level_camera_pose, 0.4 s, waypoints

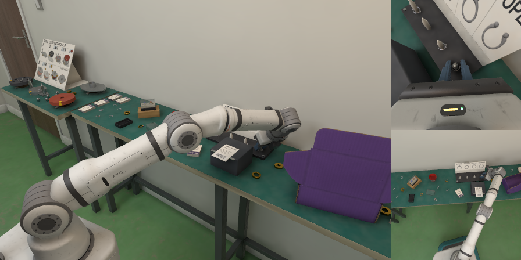R 241 613 920, -22 81 54, 93 1 37, 22. Base. Camera 1442, -2 50 87, 100 3 0
R560653480478581554593501537022 B500500500

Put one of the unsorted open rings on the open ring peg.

R560653480478581554593501537038
